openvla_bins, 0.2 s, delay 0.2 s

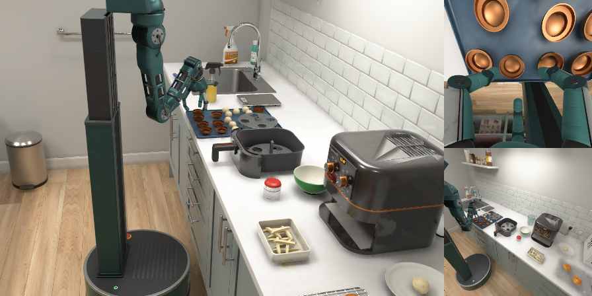R -122 -195 2202, -5 90 44, -29 41 -86, 72, tips 0 -44 153, 39 22 152, -39 22 152. Base. Camera 878, 5 -90 -44

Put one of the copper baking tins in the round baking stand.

137 144 113 128 124 126 85 128 135 126 120 123 126 136 123 126 128 128 128
